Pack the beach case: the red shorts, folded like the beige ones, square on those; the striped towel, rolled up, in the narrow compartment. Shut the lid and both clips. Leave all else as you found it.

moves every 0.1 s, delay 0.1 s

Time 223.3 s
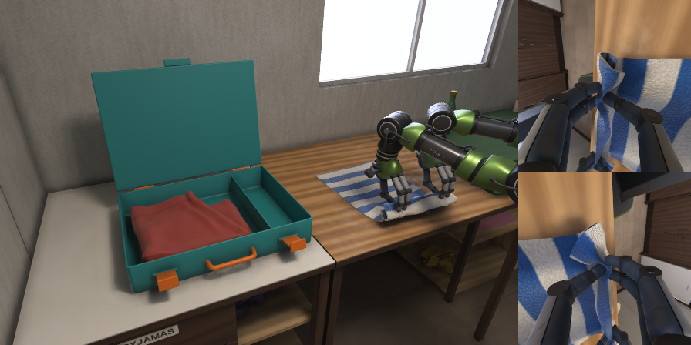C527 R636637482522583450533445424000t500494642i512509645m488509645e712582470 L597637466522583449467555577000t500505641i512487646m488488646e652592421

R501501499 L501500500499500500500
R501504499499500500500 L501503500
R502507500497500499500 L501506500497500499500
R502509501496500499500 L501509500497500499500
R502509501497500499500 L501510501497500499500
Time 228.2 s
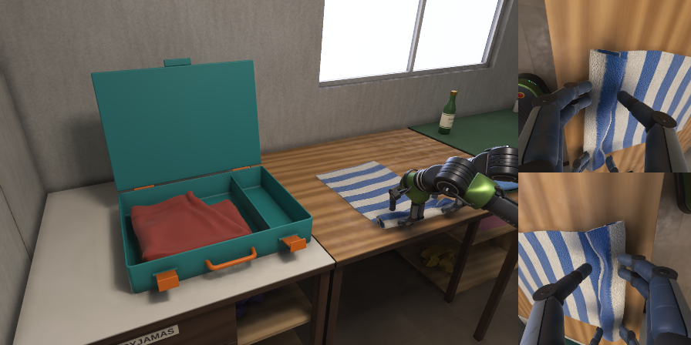C527 R637642480486594530538533413036t500473646i512526647m488526647e737609446 L598642463487594530463467587035t500527646i512474647m488474647e682619386

R504500493498500499500 L504500493498500499500
R503500494497500498500 L503500495497500499500
hold
L502499499
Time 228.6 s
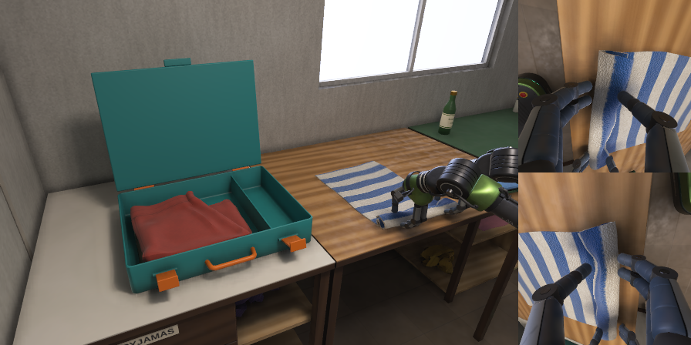C527 R638642478488595528538530413036t500473646i512526647m488526647e737609446 L599642461488595528463470588036t500527646i512474647m488474647e682619386

hold
hold
R502499499501500501500t500501500i500499500m500499500 L502499499501500500500t500499500i500501500m500501500
R502499498503500502500t500503500i500497500m500497500 L502499498503500501500
R503499497505500503500t500506498i500496499m500496499 L503499496505500502500t500494498i500505499m500504499
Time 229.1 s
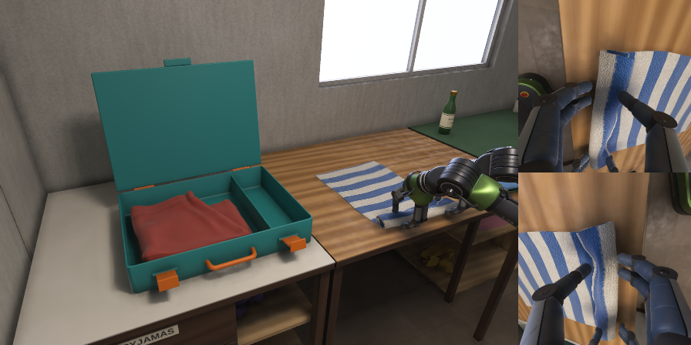C527 R638642477488595528538531413036t500473646i512526647m488526647e737609446 L599642461488595528463470588036t500527646i512474647m488474647e682619386

R503499496507500503500t500504500i500497500m500496500 L503499495507500503500t500496500i500504500m500503500
R503499495507500503500t500505499i500497499m500496499 L504500494507499503500t500495499i500504499m500504499
R503501495507500503500t500510497i500492498m500492498 L503500494507499503500t500489497i500509498m500509498
R504504495503500501500t500501500i500499500m500499500 L503502495503500501500t500499500i500501500m500501500
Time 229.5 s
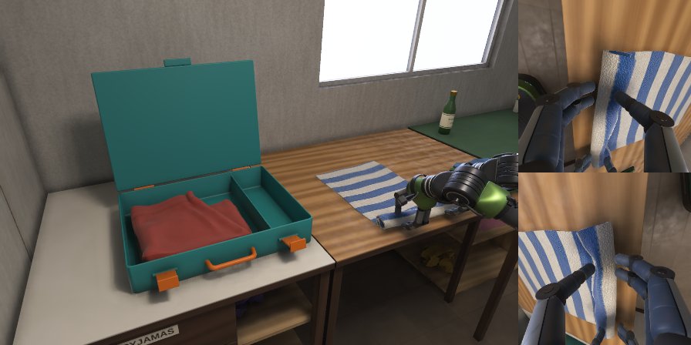C527 R639642476484592535537539416025t500479645i512522646m488521646e739610444 L600642459485592535463462585026t500522645i512479646m488478646e686620383

R504506495499500499500t500505498i500496499m500495499 L503505495498500500500t500495499i500505499m500504500
R503506497494500498500t500498502i500500501m500501501 L503507497494500498500t500502502i500499501m500500501
R502506498491500497500t500502500i500499500m500498500 L502507498492500497500t500498500i500502500m500502500
R501506500489500496500t500498502i500500501m500501501 L501505500490500496500t500502501i500499501m500500501
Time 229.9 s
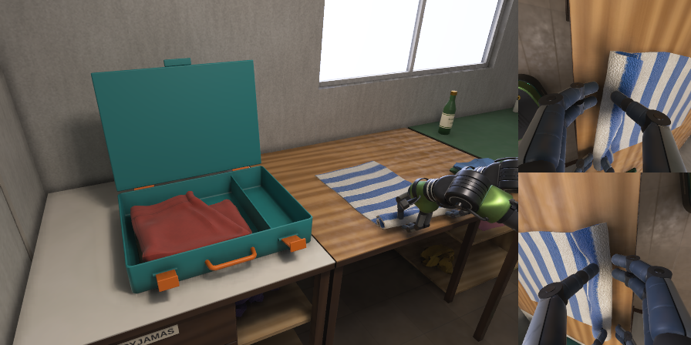C527 R640644474485593534537537415018t500483644i512518646m488517646e740611443 L601644458486593533463464585018t500518645i512482646m488482646e687621381

R501505500489500495500t500502500i500498500m500498500 L501504501489500495500t500497500i500502500m500502500
R500505501488500495500t500499501i500499501m500500501 L501504501488500495500t500501501i500500501m500500501
R501503501488500495500 L501503500488500495500
R502502499489500496500 L502502498489500495500
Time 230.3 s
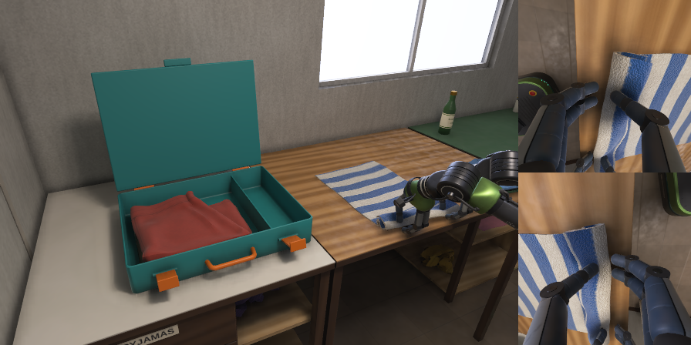C527 R640646474491597521539523411017t500483645i512518646m488517647e738609445 L601646458491597521461478589017t500517645i512483647m488483647e683619385

R503501495491500496500 L503501495491500496500
R505501492t500499500 L505500492
R506501490498500499500 L506500490
R506501489 L506500489500500500500
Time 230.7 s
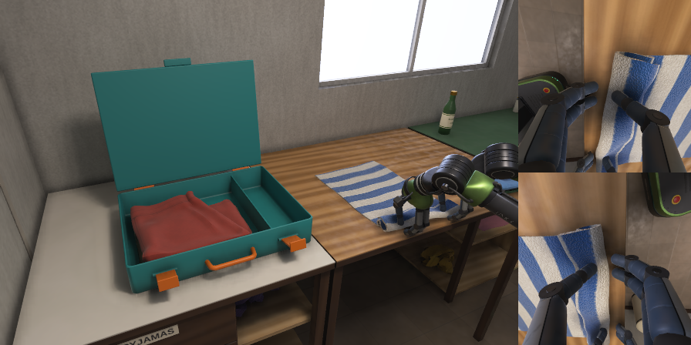C527 R640647473495599511540512409020t500480646i512518647m488517647e735608447 L601647456496599511461488591019t500518646i512483647m488482647e680618388

R506501489501500500500 L505500489501500501500
R506502490501500500500t500502500 L505500491
R505502492501500500500 L504500493
hold
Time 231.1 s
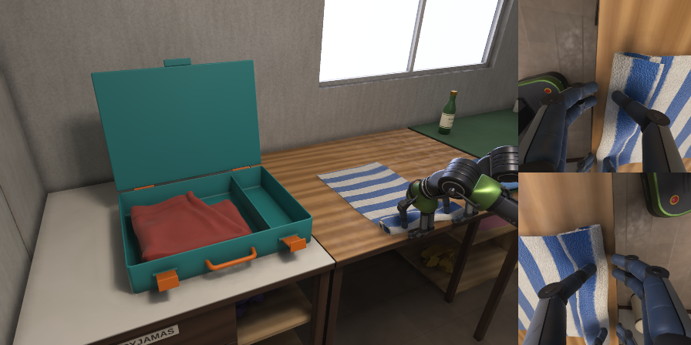C527 R642647469494599512540514409021t500480646i512518647m488517647e737609446 L603647452495599512461487591019t500519646i512483647m488482647e682619385

Rt500503500
R502501499500500500500t500503499
Rt500503499
Rt500503499
hold
R502501499501500501500 L501499500502500501500
R502501499503500502500 L501499499504500502500
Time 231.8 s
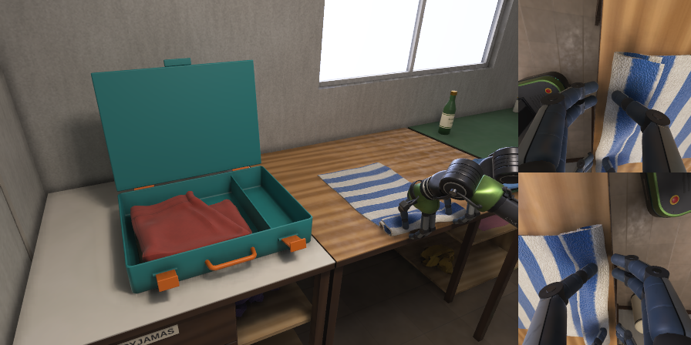C527 R642647469494599513540514409019t500481645i512518647m488517647e738609445 L603647452495599512461487591019t500519646i512483647m488482647e683619385

R502500499506500503500t500500499i500501500m500502500 L502498499507500503500t500501500i500499500m500499500
R502498498510500504500 L502497499510500504500t500502500
R502498498513500505500t500499500i500502500 L502496499513500505500t500503500i500498500m500498500
R502497498514500506500t500498501 L501496499514500506500t500502500
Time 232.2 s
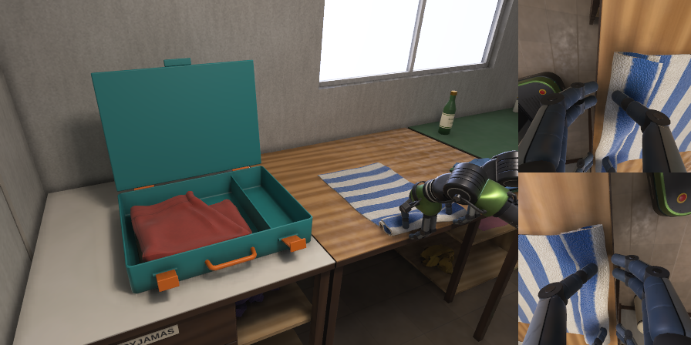C527 R642647468491598519539521410020t500481645i512518647m488519647e739610444 L603647452492598519461479590020t500519646i512482647m488482647e686620383

R502497499513500506500t500496501i500503500m500503500 L501496499513500506500t500503500i500497500m500497500
R501496499511500505500i500503500 L501496500512500505500t500502500
R501496500509500504500t500495500i500505500m500505500 L501497501510500504500t500503500i500496500m500496500
R501497500507500503500 L500497502507500503500
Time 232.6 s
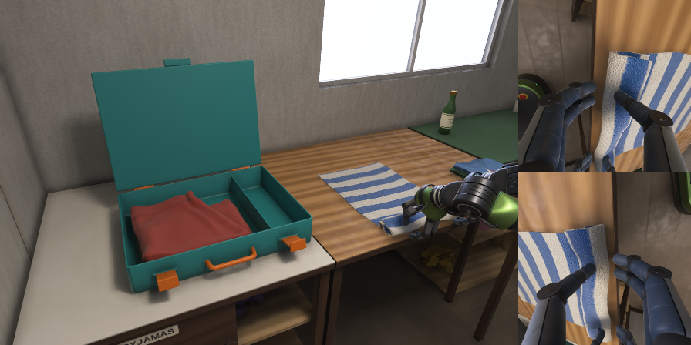C527 R642646468485593534537537415026t500478646i512521647m488521647e743612442 L603646452486593535463463585026t500522646i512479647m488479647e692621378

R501497501506500503500t500495500i500505500m500505500 L500496502506500503500t500504500i500495500m500496500
R500497502506500502500i500503500 L500496503505500503500
R500497502505500502500t500496500i500504500m500504500 L501496503505500503500t500505500i500495500m500495500
R500498502505500502500t500497500 L500497503505500502500
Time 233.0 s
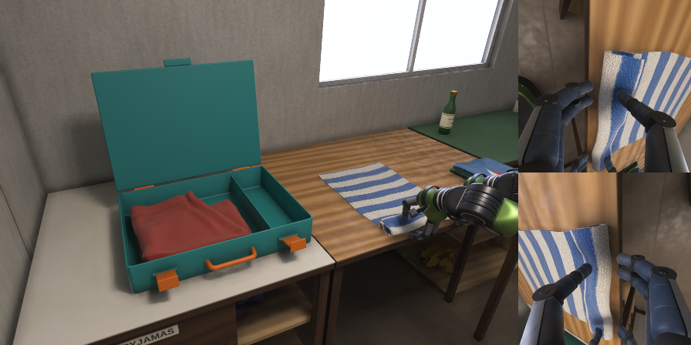C527 R642645469482589542536546419037t500472646i512526647m488526647e744612440 L603645453482589543465454581035t500527646i512474647m488475647e695622377

R500498502t500496500i500504500m500504500 L500498503t500505500i500496500m500495500
R500499502500500500500 L499499504500500500500t500503500
R500498503497500499500t500496500i500504500m500504500 L499499504496500499500t500504500i500495500m500496500
R500499504495500498500 L499498505494500498500t500503500
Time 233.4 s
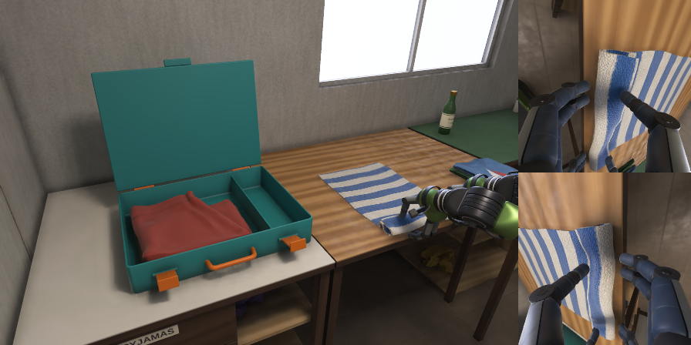C527 R642644470481587545535549420044t500469646i512530647m488530647e744613440 L602644454481587546465451580044t500531646i512470647m488470647e695622377

R500499504495500498500t500496500i500504500m500504500 L499498505494500497500t500505500i500495500m500495500
R499499504495500498500 L499499505494500497500
R499499504494500498500t500496500i500504500m500504500 L499499505494500498500t500505500i500495500m500495500
R499499505494500498500 L499499506494500498500
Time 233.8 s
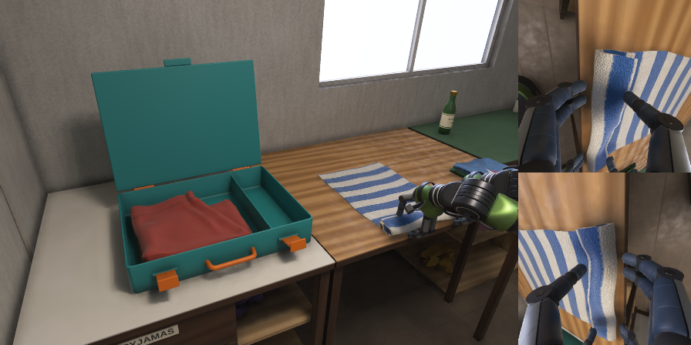C527 R641644471483590540536543417052t500465646i512534647m488534647e743612441 L601644456484590539464457583053t500536646i512466647m488465647e691621379

R500499505495500498500t500497500i500503500m500503500 L499499506494500498500t500503500i500496500m500497500
R500499504496500498500 L499499505495500498500
R500499503 L500499503
hold
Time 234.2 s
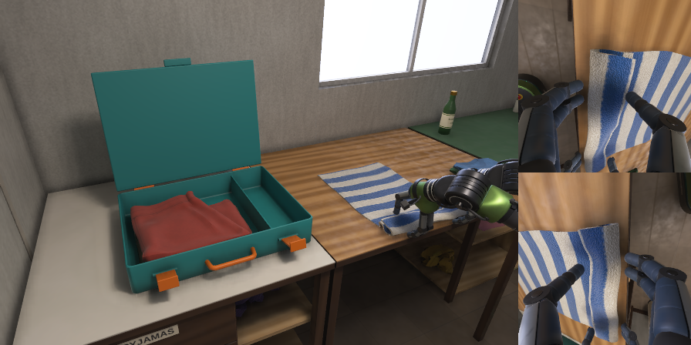C527 R641644472485593534537537415058t500462646i512537647m488537647e741611443 L601644457486593533463465586061t500539646i512461647m488462647e687621382

hold
hold
R501498500497500499500t500499500i500502500m500502500 L501498501497500499500t500501500m500498500
R500497502494500498500t500497500i500504500m500504500 L500497502495500498500t500503500i500497500m500497500
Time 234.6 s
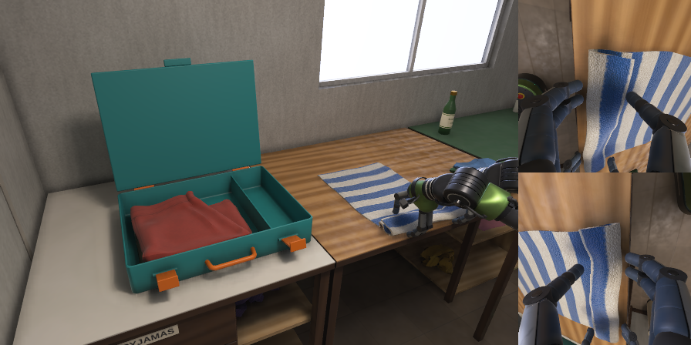C527 R641644473486593533537536414059t500461646i512537647m488537647e741611443 L601644458487594532463466586061t500540646i512461647m488462647e686620382

R498495504491500497500 L499495504491500496500
R498494506488500495500 L499495505489500495500
R498494507486500494500 L498494507487500495500
R497495508486500494500i500499500m500500499 L498495507486500495500t500499500i500500499m500500499
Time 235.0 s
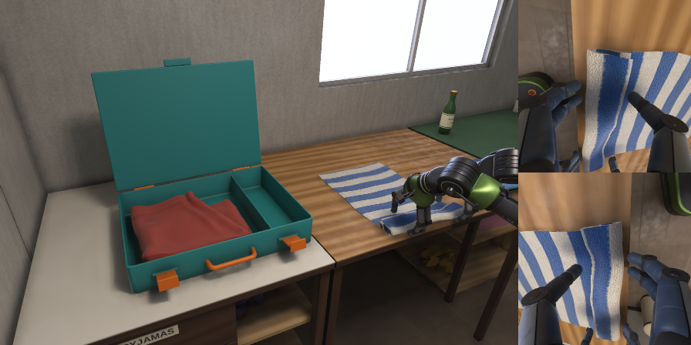C527 R640643474490597522539524411065t500459646i512541647m488541647e738609445 L600643459492597522461477589066t500542646i512458647m488459647e682619386

R497497509486500494500i500499500 L498496508486500494500i500501500
R497497509486500494500i500500499 L498497509486500494500t500498500i500503500m500502500
R498499509487500495500t500505500i500496500m500496500 L498499509487500495500t500495500i500504500m500504500
R498500508488500495500t500503500i500497500 L498500508489500496500t500497500m500503500
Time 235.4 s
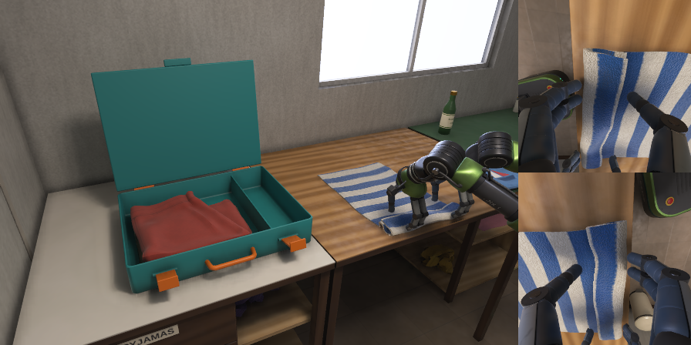C527 R638642476498600505540505408064t500459646i512540646m488540646e732605449 L599642461499600505460495592064t500541646i512460647m488460647e674616393

R498503507490500496500t500505499i500496500m500496500 L498503507490500496500t500495499i500504499m500504499
R499505506491500497500t500513498i500490499m500490499 L498505506492500496500t500489498i500509499m500509499
R499507505t500503500i500498500m500498500 L499507505t500497500i500502500m500502500
R500509503t500498500 L500508503t500502501
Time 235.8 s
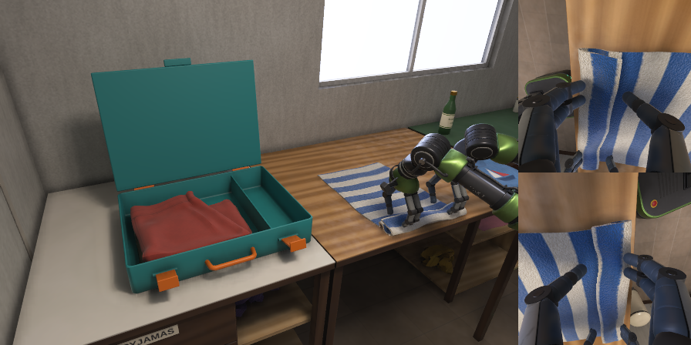C527 R637644479503600493540492409047t500468644i512533646m488533646e728602453 L598644464504600493461508592048t500532645i512467646m488467646e668612399

R501508501500500500500t500495501 L502508501t500505501m500497501
R502506500 L502506500
R501503500
R501501500 L501501500500500501500
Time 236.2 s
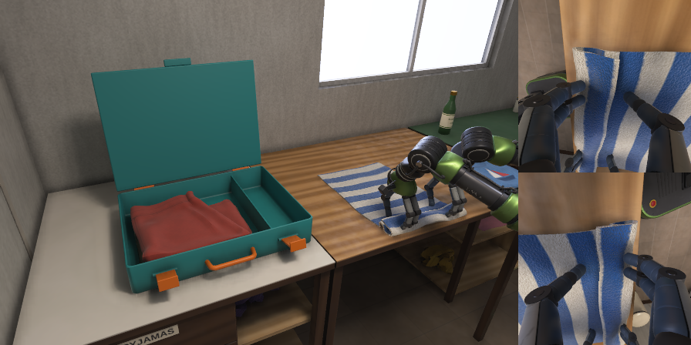C527 R637646479503600492540491409053t500464645i512535647m488535646e727602454 L598647464504600492461509592054t500536646i512465647m488465647e668612400

hold
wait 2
Rt500498500i500501500m500501500 Lt500502500i500499500m500499500
R501500501501500500500t500495500i500503500m500503500 Lt500505500i500496500m500497500
R500500502 L500500501t500506500
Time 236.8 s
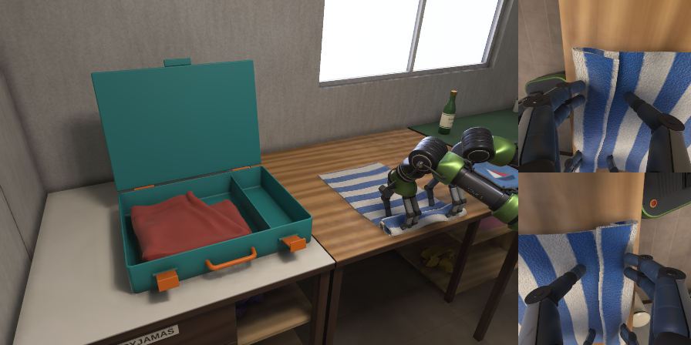C527 R637647479503600492540492409053t500464645i512535647m488535646e727602454 L598647464504600493461508592054t500536645i512465647m488464647e668612400

R500500503t500494500i500504500m500504500 L500500502501500500500t500506500i500496500m500497500
R500500503t500493500i500504500 L500500503t500506500i500497500m500497500
R500500503500500501500t500493500i500504500m500504500 L500500503t500507500i500496500m500496500
R500500503t500493500i500504500m500504500 L500500503t500507500m500496500
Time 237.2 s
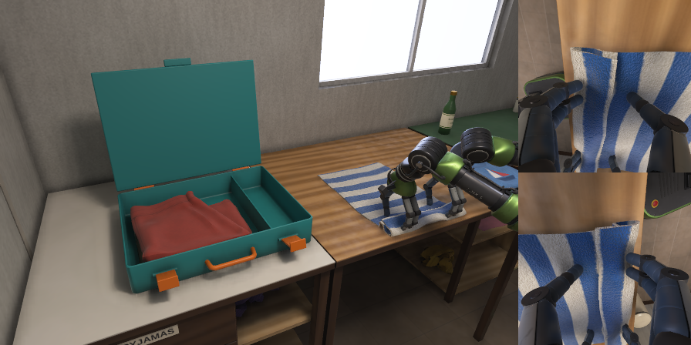C527 R637647480503600493540492409062t500459645i512539647m488539646e727601454 L598647465504600493461507592063t500541645i512461647m488461647e668612400

R500500503501500501500t500493500i500504500m500505500 L500500504t500508500i500496500m500496500
R500500503t500493500i500504500 L500500503500500501500t500507500i500496500m500496500
R500500503t500493500i500505500m500505500 L499500503t500507500i500495500m500495500
R500499503t500494500 L500500503t500506500
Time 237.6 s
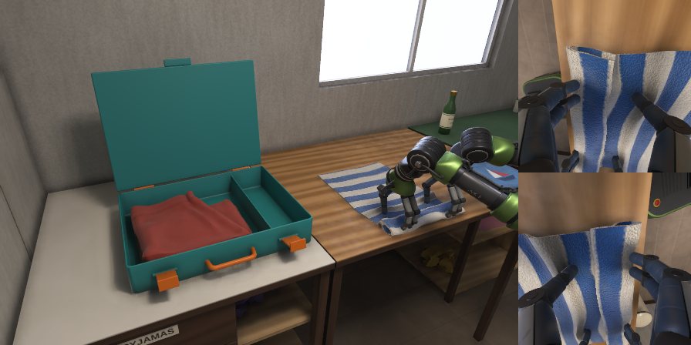C527 R637647481502600494540494408074t500452645i512543647m488543646e727601455 L597647466503600494461507592075t500548645i512456647m488457647e668611401

R500499503t500494500i500505500m500505500 L500499503501500500500t500506500i500495500m500495500
R499499503 L500499503t500505500
R499500503501500500500t500495500i500505500m500504500 L500499503t500506500i500495500m500495500
Rt500497500i500503500m500503500 L499499503
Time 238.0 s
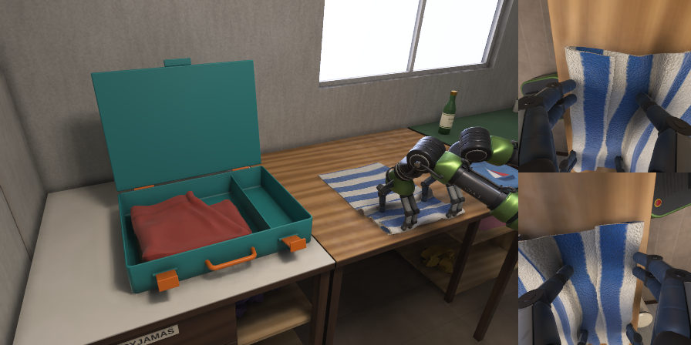C527 R636647482502600494540494408085t500446645i512548647m488548646e727601455 L597647467503600495460506592086t500554645i512451647m488451647e668611401

R500500502t500497500i500503500m500503500 L500499503t500504500i500497500m500497500
R501499502 L500499502t500502500
R501499502t500499500 L500499502t500501500
Rt500501500m500501500 Lt500499500
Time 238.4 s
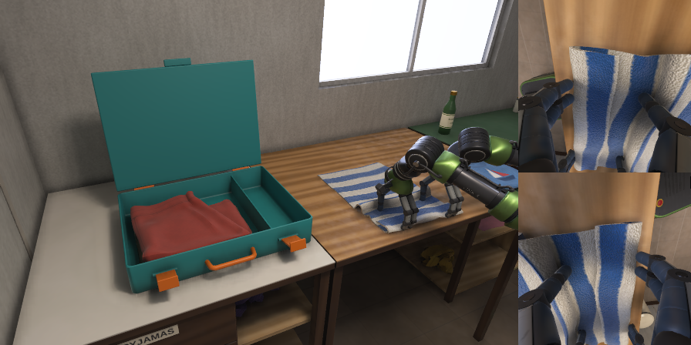C527 R636647483502600495540495408092t500443645i512552647m488551646e726601455 L596647468503600495460506592093t500558645i512448647m488448647e667611402

Rt500503500i500498500m500497500 Lt500498500
Rt500507501i500495500m500494500 Lt500497500
Rt500511501i500492500m500491500
Rt500508500m500494500 Lt500497500
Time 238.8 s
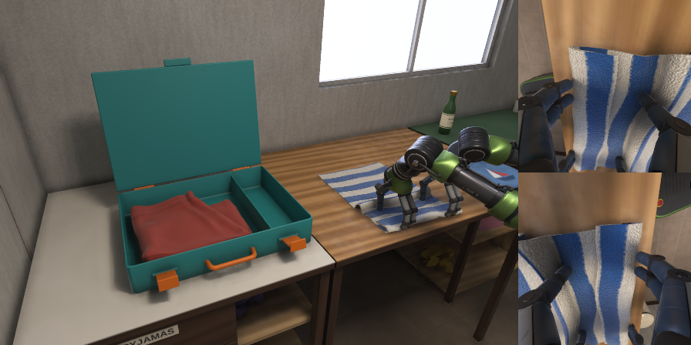C527 R636647483502600495540495408087t500445645i512550647m488549646e726601455 L596647468503600495461506592092t500557645i512447647m488448647e667610402

Rm500496500
Rt500503500i500496500m500496500 Lt500498500
Rt500502500 Lt500498500
hold
Ri500498500m500498500
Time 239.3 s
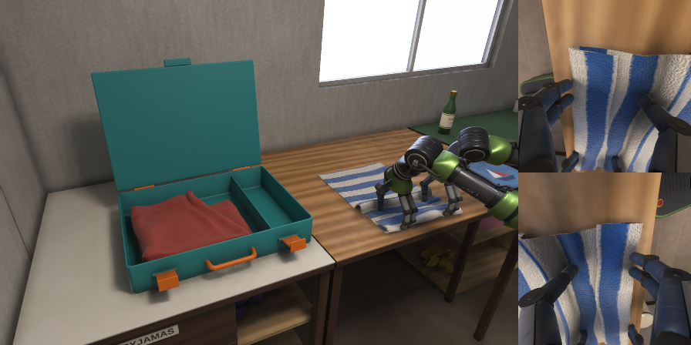C527 R636647483502600495540495408071t500454646i512542647m488541646e726601455 L596647468503600495460506592089t500554645i512447647m488448647e667610402

hold
R501499500i500499500m500499500 Lt500498501
R501497500t500498500i500504500m500504500 L502497500
R501494500t500496500i500508500m500508500 L502494500t500497500i500501500m500501500
R501491500t500495500i500509500m500509500 L501491500t500491500i500506500m500506500
R501490500t500498500i500504500m500504500 L501490500t500497500i500505500m500504500
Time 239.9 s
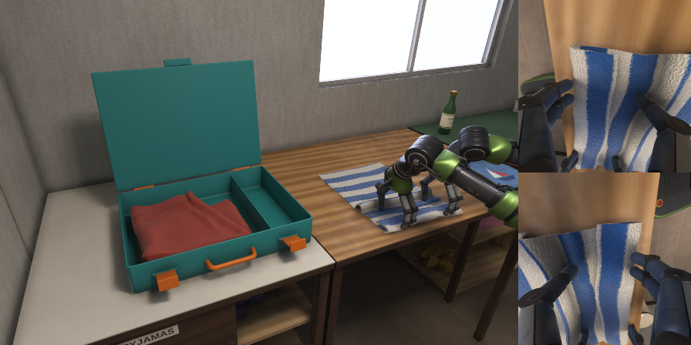C527 R636646483502600495540495408077t500451646i512546647m488545647e726600455 L596646468503600495460506592086t500551646i512448647m488448647e667610402

Lt500496500m500503500
R501496500499500500500t500502500i500499500m500498500 L502496499499500500500t500489499i500509500m500508500
R502498500t500510500i500492500m500492500 Lt500499500i500501500m500501500
R502498500t500505500i500495500m500495500 L501498500499500500500t500492500i500507500m500507500
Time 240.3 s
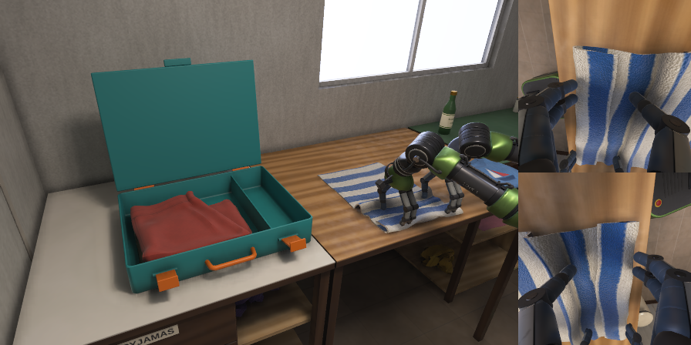C527 R635644483502600495540494408079t500451646i512548647m488547647e726600455 L596644468503600494460506592069t500542645i512456647m488455647e666610402

R502498499499500500500t500501500i500499500m500499500 L501498500499500499500t500502500i500501500m500502500
Rt500507500i500494500m500494500 Lt500499500m500500499
R501498499498500499500t500502500i500498500m500498500 L502498499499500500500i500502500m500502500
Rt500504500i500495500m500496500 L502498499498500500500t500499500i500501500m500501500
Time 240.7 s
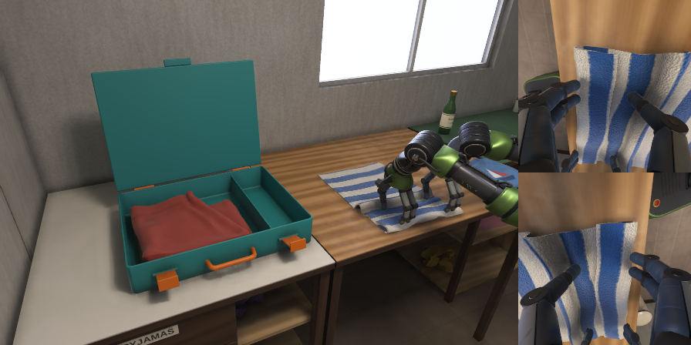C527 R636643483503600493540493409064t500459646i512541647m488540647e726600456 L596644468504600493461508592067t500541646i512458647m488457646e666610403

Rt500505500i500496500m500496500 L502498499t500493500i500505500m500505500
R502498499499500500500t500502500i500498500m500498500 L501498499t500498500i500502500m500502500
R502498499499500500500t500504500i500497500m500497500 L501498499499500499500t500497500i500505500m500505500
R502498499498500500500t500511498i500491499m500491499 Lt500497500i500505500m500505500
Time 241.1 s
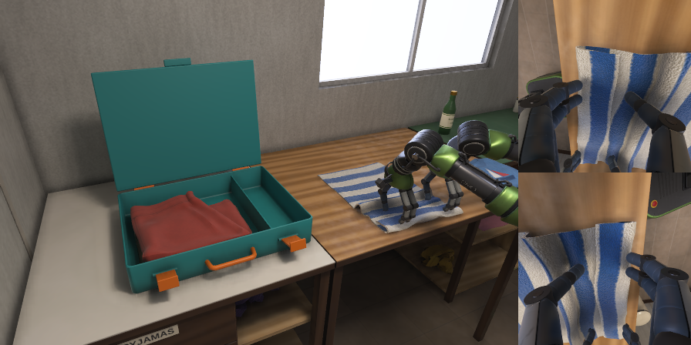C527 R636643483504600492540491409059t500462646i512539647m488538647e725599456 L596643468504600492461509591060t500538646i512461647m488460647e666609403

Rt500503500i500495500m500496500 L501498499499500499500i500505500m500505500
Rt500506499i500495499m500495499 L502499499499500500500t500495500i500505500m500505500
Rt500499500i500498500m500498500 Li500505500m500505500
R502500499t500503500i500498500 L502500499499500500500t500495500i500505500m500505500
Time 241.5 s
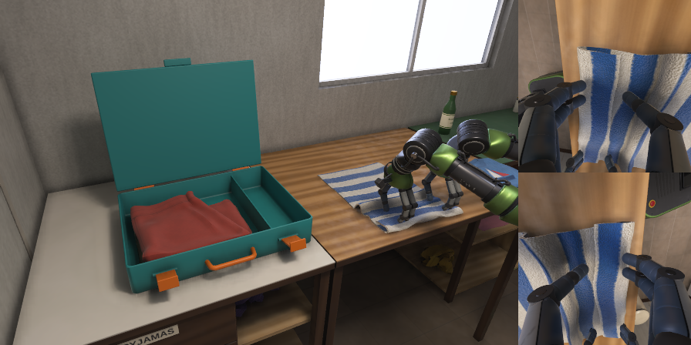C527 R636643483504599490540490409045t500469645i512532646m488532646e725599456 L596643467505599490461511591049t500533646i512467647m488467647e665609404

R502500499499500499500t500509498i500493499m500493499 Lt500499500i500501500m500501500
R502501498t500504501i500496501m500496501 L502500499t500492498i500506499m500506499
R501501499t500499501i500500501m500500501 L502501499t500497500i500503500m500503500
R501502499t500504500i500496500m500497500 L502502499t500496500i500505500m500505500
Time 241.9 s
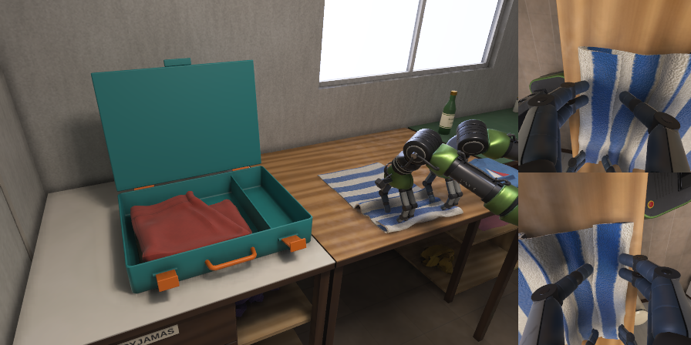C527 R636643482505599490540489409036t500474645i512528646m488527646e725599456 L597643467505599490461512591040t500528645i512471646m488471646e665609404

R501502499t500502500i500497500m500498500 L502502499t500497501i500505500m500504500
R502503499t500503500i500495500m500495500 L501503499t500496500i500505500m500505500
R502505499501500501500i500499500m500499500 L501505499i500504500m500505500
R502506500500500501500t500508498i500494499m500494499 L501505500t500493498i500505499m500505499
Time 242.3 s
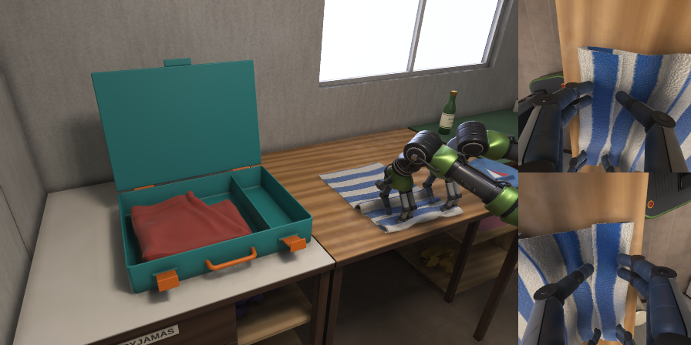C527 R636644482505599489540488409032t500476645i512525647m488525646e725599456 L597645467505599490461512591031t500524645i512477647m488476646e665609403

R501504500499500500500t500502500i500497500m500498500 L501503501498500500500t500498500i500502500m500502500
R501501502497500499500t500504500i500495500m500496500 L501500502497500499500t500496500i500504500m500504500
R500499503496500498500t500502501i500496500m500496500 L500499503496500498500i500504501
R500499504496500498500t500503501i500495500m500496500 L500499504496500498500t500496500i500504500m500504500
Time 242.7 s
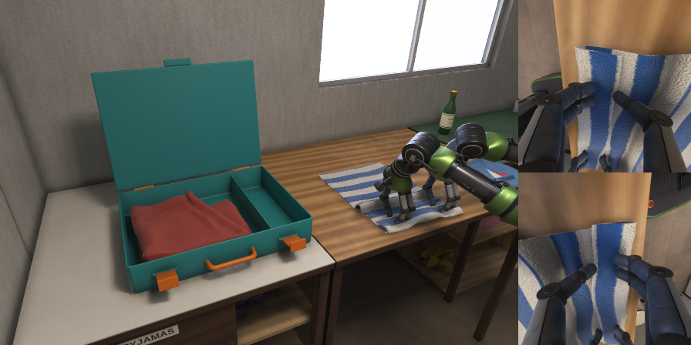C527 R636646482505599488540487409023t500481645i512520646m488521646e725599456 L597646467506599487461514591022t500520645i512481646m488480646e665609404

R499499504497500499500m500496500 L500499503496500499500t500497499i500503499m500503499
R500499502497500499500t500507498i500495499m500495499 L500499502t500488495i500510496m500510497
Rt500516493i500488496m500489496 Lt500480491i500516494m500516494
Rt500516493i500487496m500488496 L501499500
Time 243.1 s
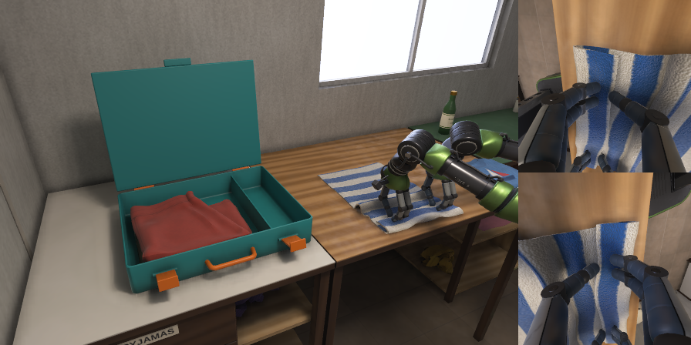C527 R635646483507598484539482410012t500486644i512515646m488516646e723597458 L596646468508598483461518590006t500511642i512488644m488488644e663607406

Rt500507497i500493498m500494498 Lt500492498i500507498m500507498
Rt500487505i500508503m500507503 Lt500500502i500502501m500501501
Lt500503503i500499501m500499502
Rm500507503 Lt500504503i500499501m500498502
